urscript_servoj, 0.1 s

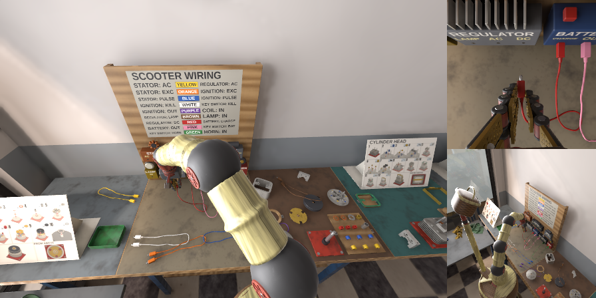R joints -24 25 25 78 -10 42 41, 684 253 112, 21 -4 -98, -17 -98 0, 11. Torso joints 212. Base. Camera 60 172 863, 73 -21 -65, -27 -96 0
servoj([-0.4156, 0.4413, 0.4299, 1.3595, -0.1818, 0.7363, 0.7151])
rq_move(233)
set_torso([0.212])
set_base([0.000, 0.000, 0.0000])

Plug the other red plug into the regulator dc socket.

servoj([-0.3980, 0.4906, 0.4203, 1.3110, -0.1945, 0.7419, 0.7462])
rq_move(255)
